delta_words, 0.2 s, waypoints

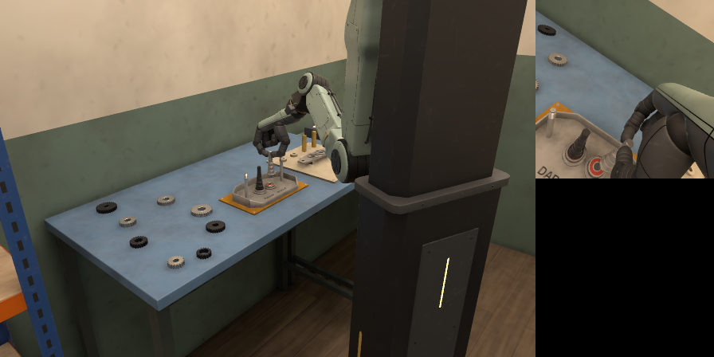R -3 491 1275, -8 99 -10, -80 0 60, 0, tips 22 41 128, 26 67 131, 8 54 76, -13 52 67. Base. Camera 593, -1 40 91, 100 2 0

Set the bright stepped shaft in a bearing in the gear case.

R left 2 down 12 near 10 tipaway 0t501506497i501494497m500499500r500500500 B501500499
